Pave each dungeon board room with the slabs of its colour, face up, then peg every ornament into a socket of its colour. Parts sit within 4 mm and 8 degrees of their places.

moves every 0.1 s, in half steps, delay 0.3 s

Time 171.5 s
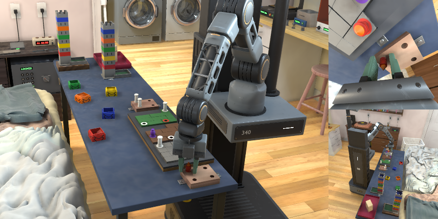C525 R523671508500600500598500482021e556561558

hold
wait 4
R500484500
R498466502
R496442512
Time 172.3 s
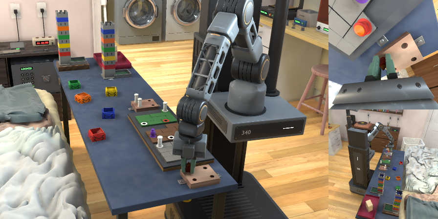C525 R523671508500600500598500482015e556561558

R495430528
R490442554
R485466581
R479486607
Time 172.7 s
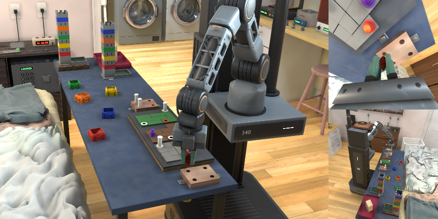C525 R523660511500600499598500482015e559555564

R476496625
R474506633
R472512633
R472518635
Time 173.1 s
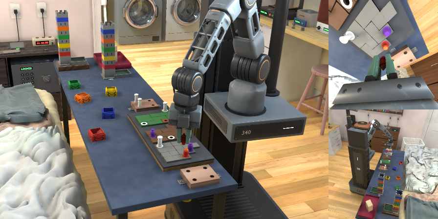C525 R519655532500600499598500482015e562548578

R474524635
R474526635
R474526631
R476524615
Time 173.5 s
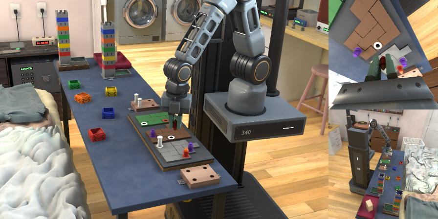C525 R514659560500600499598500482015e561545589

R481522595
R486518566
R491512542
R495506520
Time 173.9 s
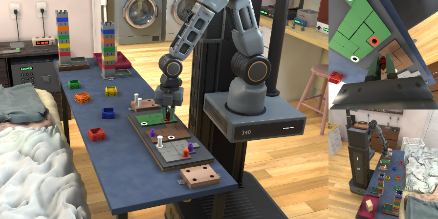C525 R509664585500600499598500482015e557546596

hold
hold
hold
hold
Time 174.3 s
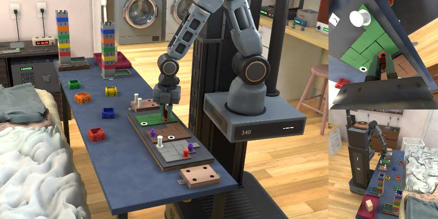C525 R508665591500600500598500482015e556546598

R500504500
R500508500
R500510500
R500510500
R500512500
R500514500
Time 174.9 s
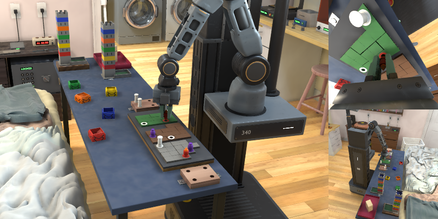C525 R508667591500600500598500482015e554547597

R500516500
R500518500
R500522500
R500528500
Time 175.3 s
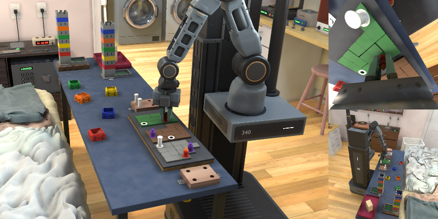C525 R508669591500600500598500482015e552548597

R500530500
R500528500
R500518500
R500508500
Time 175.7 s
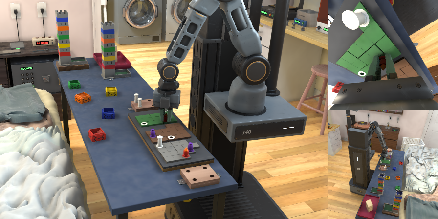C525 R508670591500600500598500482015e551548597

R500504500
hold
hold
R500502500
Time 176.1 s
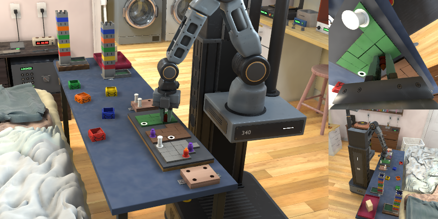C525 R508670591500600500598500482015e552548597

R500500500500500500515
R500498500
hold
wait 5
R500486500
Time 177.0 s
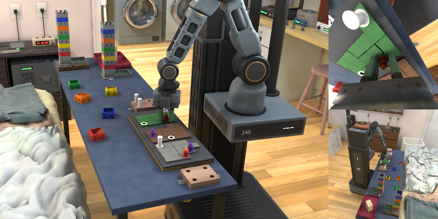C525 R508669591500600500598500482030e552548597

R500470500
R500454500
R498446502
R490458512
R481480527500500500505
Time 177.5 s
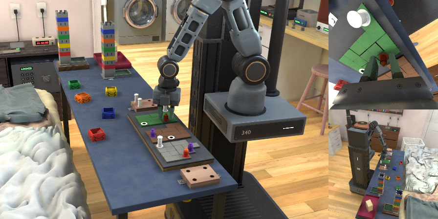C525 R508665591499600500598501482030e557545598

R466494549
R454500570
R441502588
R431502600
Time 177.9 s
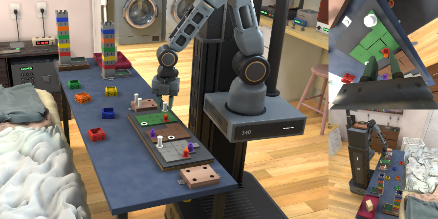C525 R505658595499600500598500482031e560544600

R427500606
R429502604
R439506592
R449512578
